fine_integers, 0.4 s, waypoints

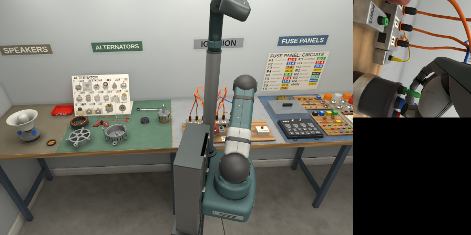R 104 676 993, 56 63 -53, -71 70 8, 4, tips 17 33 107, 19 59 109, 7 45 63. Base. Camera 11 -643 1895, -20 79 -58, 97 23 -2
10386,67616,99330,-7896,20356,5455,406,1726,3290,10680,1879,5890,10850,652,4502,6255,0,0,0

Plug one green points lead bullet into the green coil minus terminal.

10544,67703,100234,-6843,23940,4131,663,1726,3190,10580,1774,6193,10766,652,4409,7300,-3,0,-2
